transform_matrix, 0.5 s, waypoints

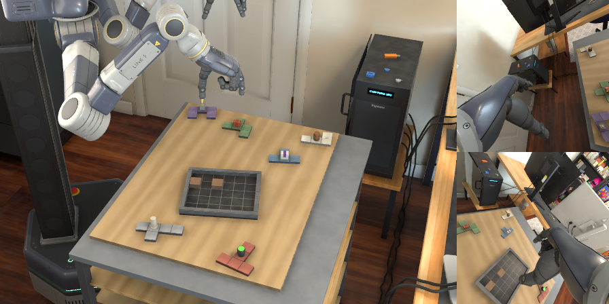R 427 -447 309, 0 0 -100, 100 -1 0, 56, tips 15 -2 124, 16 95 125, 6 44 74, -10 40 66, -21 39 60. L 505 14 295, 0 0 -100, -100 0 0, 96, tips 15 12 123, 21 -106 124, 4 -106 125, -13 -107 122, -28 -104 102. Base. Camera 231 -1713 1130, 13 78 -62, 99 -17 0
right matrix: 0.010 1.000 -0.003 0.427 1.000 -0.010 0.004 -0.447 0.004 -0.003 -1.000 0.309; gripper: 0.056; thumb: 0.015 -0.002 0.124; index: 0.016 0.095 0.125; middle: 0.006 0.044 0.074; ring: -0.010 0.040 0.066; little: -0.021 0.039 0.060
left matrix: 0.000 -1.000 -0.002 0.505 -1.000 0.000 0.002 0.014 -0.002 0.002 -1.000 0.295; gripper: 0.096; thumb: 0.015 0.012 0.123; index: 0.021 -0.106 0.124; middle: 0.004 -0.106 0.125; ring: -0.013 -0.107 0.122; little: -0.028 -0.104 0.102
base: 0.000 0.000 0.000

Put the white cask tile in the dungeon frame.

right matrix: 0.082 0.997 0.002 0.530 0.997 -0.082 0.002 -0.399 0.003 0.002 -1.000 0.250; gripper: 0.027; thumb: 0.016 0.023 0.123; index: 0.016 0.070 0.124; middle: 0.006 0.044 0.073; ring: -0.010 0.041 0.065; little: -0.021 0.039 0.058
left matrix: 0.000 -1.000 -0.001 0.506 -1.000 0.000 0.001 0.014 -0.001 0.001 -1.000 0.295
